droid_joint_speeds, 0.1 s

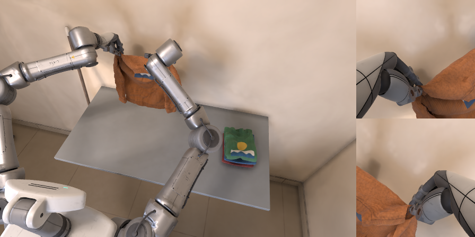R joints 92 42 -42 81 56 -84 46, 803 -131 470, 26 11 -96, 96 10 27, 0, tips 19 52 131, 23 63 136, 6 59 135, -11 54 131. L joints 121 53 -97 83 85 -53 59, 804 116 471, 27 -11 -96, -96 10 -28, 0, tips 19 -51 132, 25 -64 137, 6 -59 136, -11 -54 132. Torso joints 696. Base. Camera 1 -356 1104, 60 13 -79, 23 -97 1

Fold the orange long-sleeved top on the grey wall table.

[0.00, 0.00, 0.00, -0.01, 0.00, 0.00, 0.00, 1.00, 0.000, 0.000, 0.000, 0.000, 0.000, 0.000, 0.000, 0.000, 0.000, 0.000, 0.000, 0.000, 0.00, 0.00, 0.00, -0.01, 0.00, 0.00, 0.00, 1.00, 0.000, 0.000, 0.000, 0.000, 0.000, 0.000, 0.000, 0.000, 0.000, 0.000, 0.000, 0.000, 0.000, 0.000, 0.000, 0.00]
